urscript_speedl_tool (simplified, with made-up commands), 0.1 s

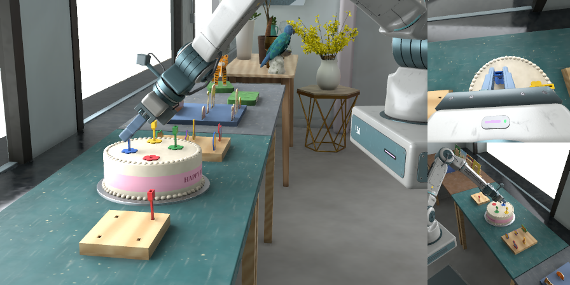R -189 304 1207, -68 72 12, 17 0 99, 18. Camera 429, 0 26 97, 100 0 0

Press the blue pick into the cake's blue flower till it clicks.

speedl(in_tool([0.005, -0.001, -0.002, 0.00, -0.02, -0.01]), a=5)
rq_move(158)
